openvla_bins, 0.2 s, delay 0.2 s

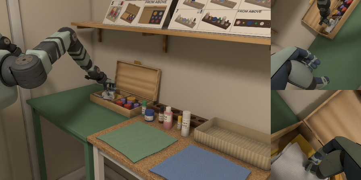R -154 16 1506, 11 90 43, 68 -38 63, 1, tips 11 24 104, 16 37 103, 4 38 105, -11 39 102. L -565 -98 1348, 8 92 38, -80 29 -52, 31, tips 13 -17 104, 17 -61 105, 3 -61 105, -11 -61 102. Base. Camera 1339, 1 -95 -32

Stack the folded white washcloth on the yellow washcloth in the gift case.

139 129 139 133 129 125 0 128 128 128 128 128 128 128 128 128 128 128 128 128 128 128 128 128 128 98 128 128 128 128 128 128 128 128 128 128 128 128 128 128 128
